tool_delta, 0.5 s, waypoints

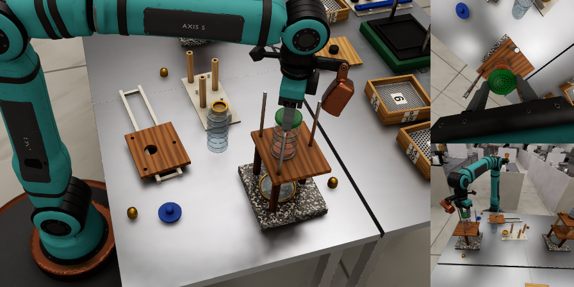R 158 719 723, 0 100 0, 25 0 97, 57. Base. Camera 1008, 0 75 67, 100 0 0

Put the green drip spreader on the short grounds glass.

R500500509500500500490 B500500500
